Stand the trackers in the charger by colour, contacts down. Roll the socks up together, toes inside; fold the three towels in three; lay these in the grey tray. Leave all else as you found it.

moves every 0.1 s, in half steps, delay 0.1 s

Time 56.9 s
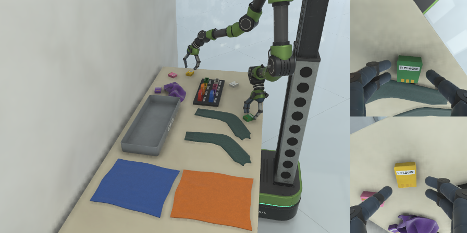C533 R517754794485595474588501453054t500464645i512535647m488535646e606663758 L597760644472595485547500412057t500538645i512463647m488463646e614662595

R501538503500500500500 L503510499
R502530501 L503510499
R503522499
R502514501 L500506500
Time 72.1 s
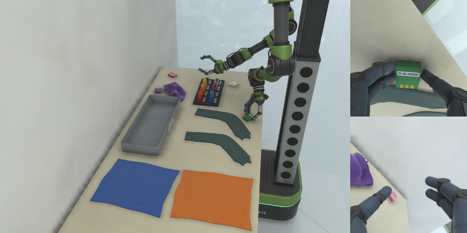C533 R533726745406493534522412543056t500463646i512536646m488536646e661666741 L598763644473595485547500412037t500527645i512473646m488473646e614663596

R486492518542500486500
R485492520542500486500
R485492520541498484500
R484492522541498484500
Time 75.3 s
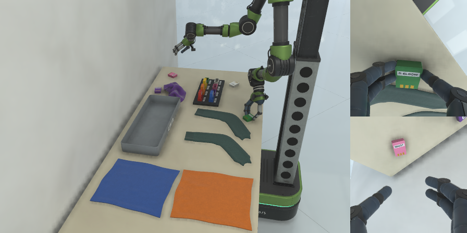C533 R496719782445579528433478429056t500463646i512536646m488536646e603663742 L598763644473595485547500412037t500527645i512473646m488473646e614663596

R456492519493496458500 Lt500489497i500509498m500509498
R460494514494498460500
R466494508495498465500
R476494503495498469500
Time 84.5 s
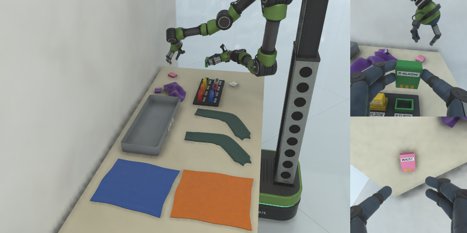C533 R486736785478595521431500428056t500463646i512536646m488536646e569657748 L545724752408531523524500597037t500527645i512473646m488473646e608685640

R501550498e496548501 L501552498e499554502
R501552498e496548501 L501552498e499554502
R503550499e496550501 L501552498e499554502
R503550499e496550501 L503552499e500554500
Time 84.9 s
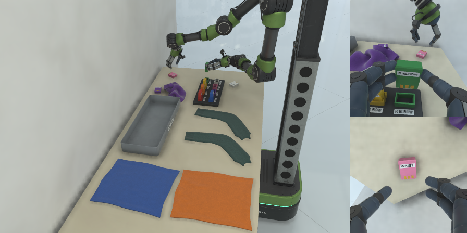C533 R486745785478595521431500428056t500463646i512536646m488536646e568665748 L545733752408531523524500597037t500527645i512473646m488473646e608694640

R503548499e497552501 L503550499e500554500
R503544499e500554500 L503544499e500554500
R503532499e502550501 L503532499e501548498
hold
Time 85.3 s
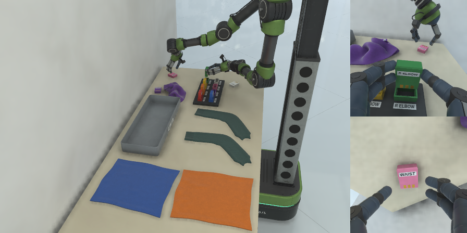C533 R486753785478595521431500427056t500463646i512536646m488536646e569674748 L545741752408531523524500597037t500527645i512473646m488473646e608703640

hold
hold
hold
L501502498
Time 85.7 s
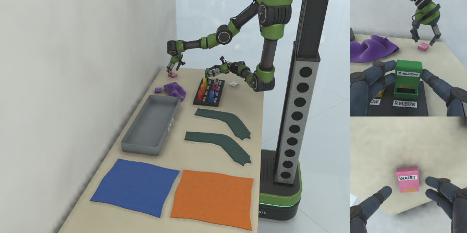C533 R486755785478595521431500427056t500463646i512536646m488536646e569679748 L546743752408531523524500597037t500527645i512473646m488473646e608706639

hold
L500504500
L500506500
L500510500500498500500
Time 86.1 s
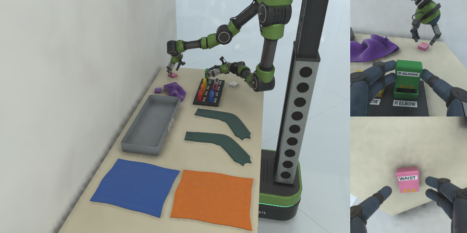C533 R486755785478595521431500427056t500463646i512536646m488536646e569679748 L545744752408531523524500597037t500527645i512473646m488473646e608706639

L500512500
L500514500500498500500
L501514498499498502500
L501514498
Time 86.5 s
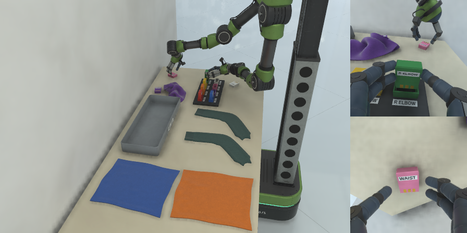C533 R486755785478595521431500427056t500463646i512536646m488536646e569679748 L545746752407531522523500597037t500527645i512473646m488473646e608706641

L501514498
L501516498
L503514499
L503514499
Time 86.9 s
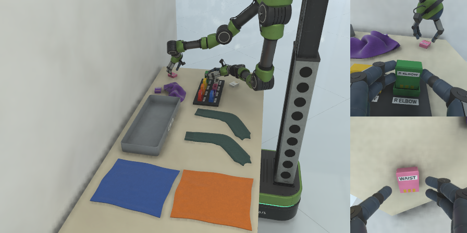C533 R486755785478595521431500427056t500463646i512536646m488536646e569679748 L545749752407530521522501597037t500527645i512473646m488473646e608706642

L503514499
L503514499
L501514498
L501512498
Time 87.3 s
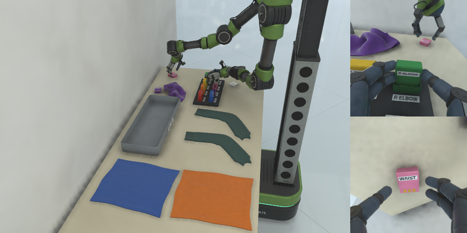C533 R486755785478595521431500427056t500463646i512536646m488536646e569679748 L545751752407530521522501597037t500527645i512473646m488473646e608706642

L501508498
hold
L503502499
hold
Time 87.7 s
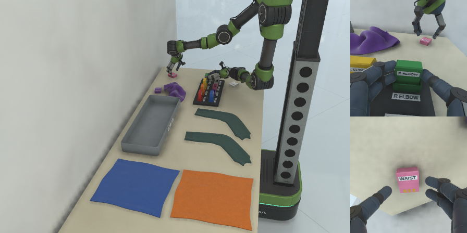C533 R486755785478595521431500427056t500463646i512536646m488536646e569679748 L545752752407530521522501597037t500527645i512473646m488473646e607706643

hold
Lt500488497i500511497m500511497
Lt500486496i500513496m500512496
Lt500489497i500510497m500510497
Lt500496499i500503499m500503499
Lt500501500i500499500m500499500
Lt500502500i500498500m500498500
Lt500503500i500497500m500497500
L501500498t500504500i500496500m500496500
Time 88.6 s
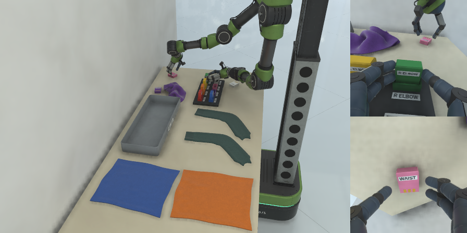C533 R486755785478595521431500427056t500463646i512536646m488536646e569679748 L545753752407530521522501597041t500529645i512471646m488471646e607706643

Lt500507500i500495500m500494500
hold
hold
hold
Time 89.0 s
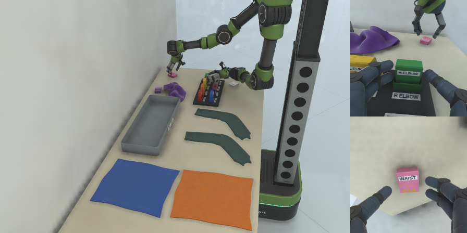C533 R486755785478595521431500427056t500463646i512536646m488536646e569679748 L545753752407530521522501597053t500536645i512466646m488465646e607706643

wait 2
L503494499t500502500i500498500m500498500
L503486499
L507472498t500501500
L510456495
L523432486502502501500
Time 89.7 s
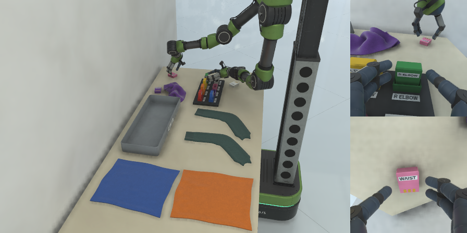C533 R486755785478595521431500427056t500463646i512536646m488536646e569679748 L545751752407530521523501597056t500538645i512465646m488464646e608706642

L535416476501504504500
L542422467498512514500
L543440465492518525500
L538460468487522534500
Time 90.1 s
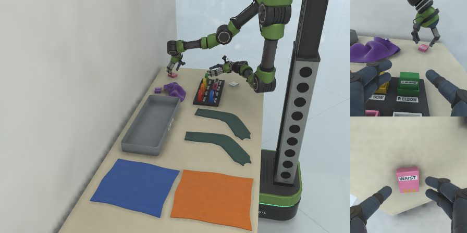C533 R486755785478595521431500427056t500463646i512536646m488536646e569679748 L549741750407529523524501597057t500538645i512464646m488463646e609707635

L532472472485524539500
L528480478483522541500
L526486479481522540500
L523488480481522540500
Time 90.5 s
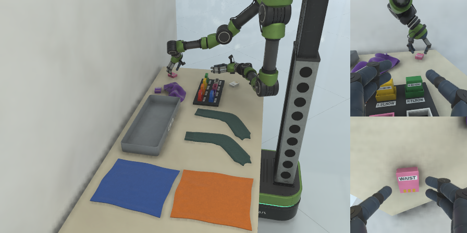C533 R486755785478595521431500427056t500463646i512536646m488536646e569679748 L555734745407512534536515592057t500538645i512464646m488463646e610707625

L521490480481522540500
L521492481481520540500
L520494483481520540500
L520494483481518540500
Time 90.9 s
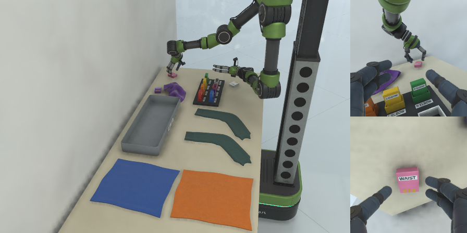C533 R486755785478595521431500427056t500463646i512536646m488536646e569679748 L559732742411496545541533585057t500538645i512464646m488463646e611706619

L518494483481518540500
L518496485478518541500
L518496485478518541500
L518496485480518542500
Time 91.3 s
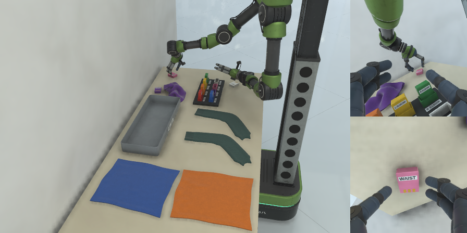C533 R486755785478595521431500427056t500463646i512536646m488536646e569679748 L562730740419482555540552576057t500538645i512464646m488463646e612705614

L517496487481518540500
L515498486481516540500
L515498486480516542500
L514498488480516542500
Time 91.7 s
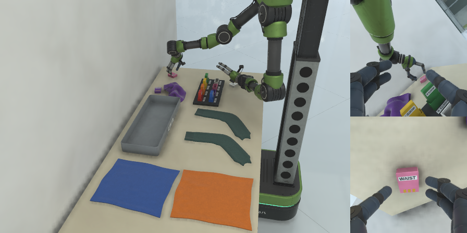C533 R486755785478595521431500427056t500463646i512536646m488536646e569679748 L564730738429472564534567566057t500538645i512464646m488463646e614704610

L516498488480516542500
L514498490480516542500
L514496490480516542500
L514498490480516542500
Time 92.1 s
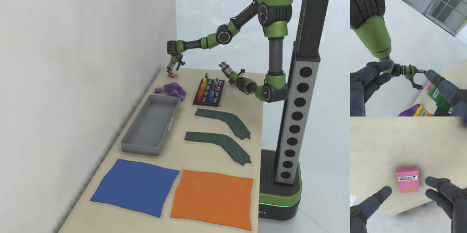C533 R486755785478595521431500427056t500463646i512536646m488536646e569679748 L567729736445464575520582554057t500538645i512464646m488463646e616704607

L514500490478514541500
L513500492480514542500
L513500492480514542500
L513500494480516542500
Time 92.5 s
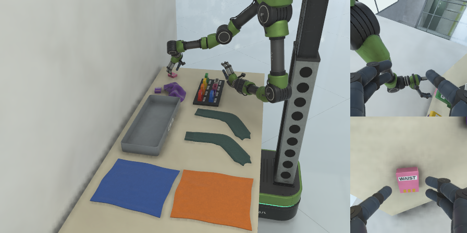C533 R486755785478595521431500427056t500463646i512536646m488536646e569679748 L569729735460462584503590543057t500538645i512464646m488463646e619703605

L513500494478516541500
L513500494479516539500
L513500494481516540500
L510500495480516542500
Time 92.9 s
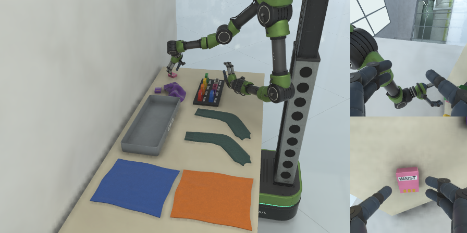C533 R486755785478595521431500427056t500463646i512536646m488536646e569679748 L571730734477465591485593532057t500538645i512464646m488463646e622702605

L510502495480516542500
L509502497480516542500
L511502497479516539500
L511502497479516539500
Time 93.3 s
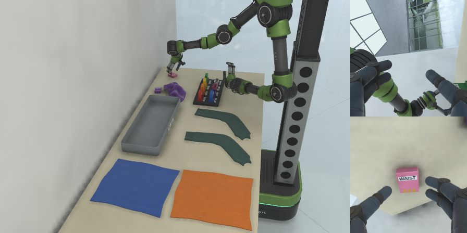C533 R486755785478595521431500427056t500463646i512536646m488536646e569679748 L573730733493472596466591524057t500538645i512464646m488463646e625702605

L511502497479518539500
L509502499481518540500
L508502501481518540500
L508502501481520540500
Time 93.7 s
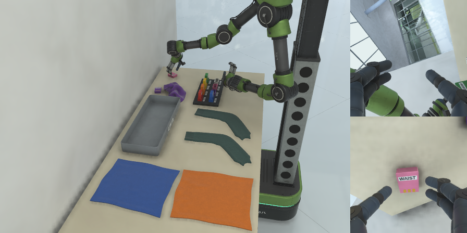C533 R486755785478595521431500427056t500463646i512536646m488536646e569679748 L575731733508483598448583518057t500538645i512464646m488463646e627702606

L510504501479520539500
L510504501479520539500
L510504501479520539500
L508504502481522540500
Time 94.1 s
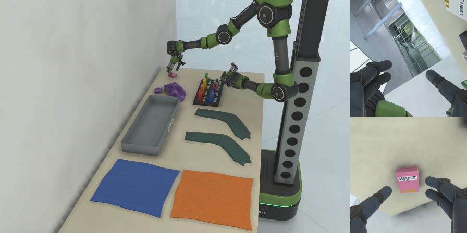C533 R486755785478595521431500427056t500463646i512536646m488536646e569679748 L577732733521498598432572516057t500538645i512464646m488463646e627702607

L508504502481522540500
L508504502480522538500
L509504505480522538500
L509504505480524538500
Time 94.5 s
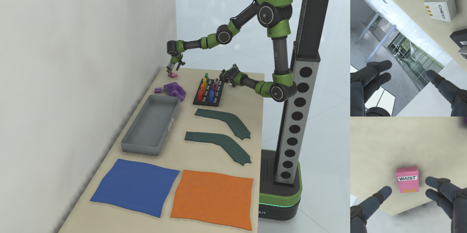C533 R486755785478595521431500427056t500463646i512536646m488536646e569679748 L578733733532515594420557518057t500538645i512464646m488463646e626703609

L509506505480524538500
L509506505480524538500
L509508505480526538500
L508506507480526538500
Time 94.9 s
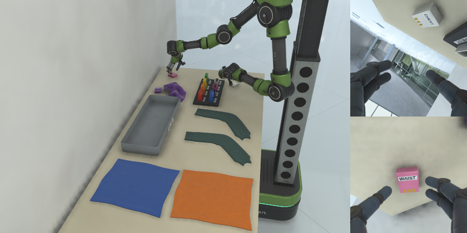C533 R486755785478595521431500427056t500463646i512536646m488536646e569679748 L579735734539533586412541524057t500538645i512464646m488463646e624704611

L508506507480526536500
L510508507480526536500
L510508509480526536500
L510510509480528536500
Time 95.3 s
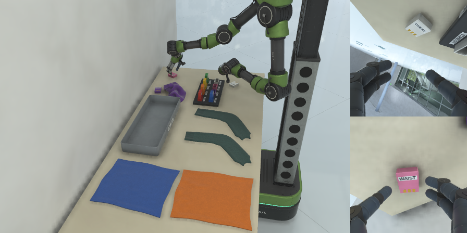C533 R486755785478595521431500427056t500463646i512536646m488536646e569679748 L581736735542551575409526533057t500538645i512464646m488463646e620705614

L510510509480528536500
L510512509481528534500
L510512509479528533500
L510514509479528533500
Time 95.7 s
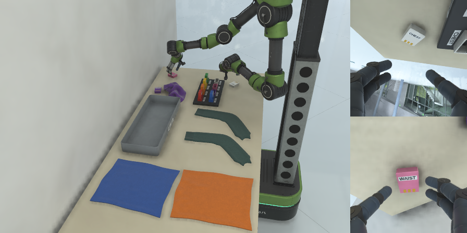C533 R486755785478595521431500427056t500463646i512536646m488536646e569679748 L582739736541567562412512545057t500538645i512464646m488463646e617706618

L509514511479528533500
L511516512477528532500
L511520512477528532500
L512522514476530530500
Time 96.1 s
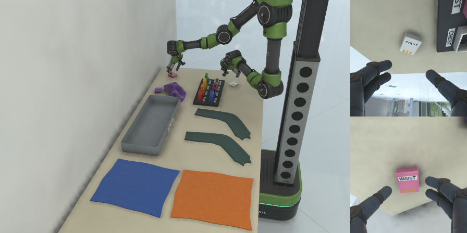C533 R486755785478595521431500427056t500463646i512536646m488536646e569679748 L583742737536581547419502558057t500538645i512464646m488463646e613706623

L512526514476530530500
L512536516475528526500
L512546516476524522500
L510554514481516513500
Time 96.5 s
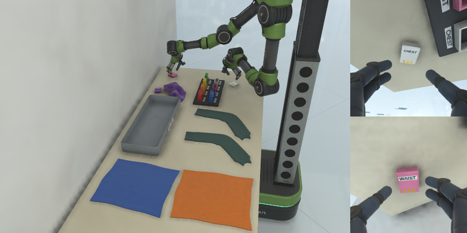C533 R486755785478595521431500427056t500463646i512536646m488536646e569679748 L585746740527592529430498571057t500538645i512464646m488463646e610707630

L507558511489508507500
L504554506
L504548501
L503540499
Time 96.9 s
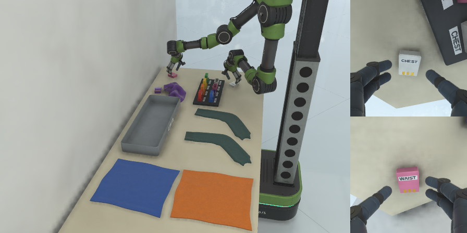C533 R486755785478595521431500427056t500463646i512536646m488536646e569679748 L586756742524595520435501576057t500538645i512464646m488463646e609707634

L503532499
L503522499
L503514499
hold
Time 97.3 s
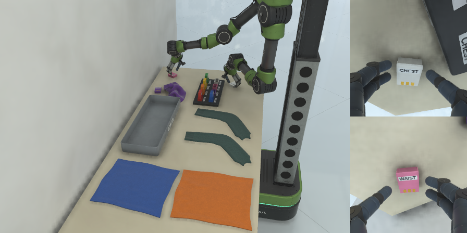C533 R486755785478595521431500427056t500463646i512536646m488536646e569679748 L586762742524595520435500576057t500538645i512464646m488463646e609707634

L501504498
hold
hold
hold
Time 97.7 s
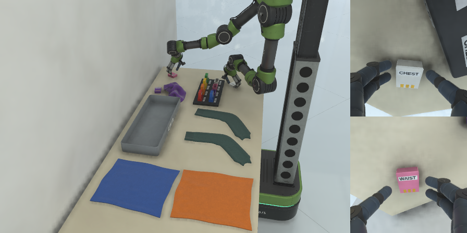C533 R486755785478595521431500427056t500463646i512536646m488536646e569679748 L586763742524595520435500576057t500538645i512464646m488463646e609707634

Lt500496500i500504500m500504500
Lt500495500
Li500504500m500505500
Lt500495500i500504500m500504500
Lt500495500i500504500m500504500
